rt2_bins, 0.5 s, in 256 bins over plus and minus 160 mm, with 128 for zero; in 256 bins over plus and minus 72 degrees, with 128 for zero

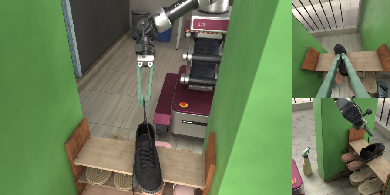R 748 -218 601, 68 13 -72, 17 -99 -1, 0. Camera 1338 -84 1017, -82 -18 -55, -22 98 1

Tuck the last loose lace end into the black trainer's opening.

0 128 128 96 127 128 128 255
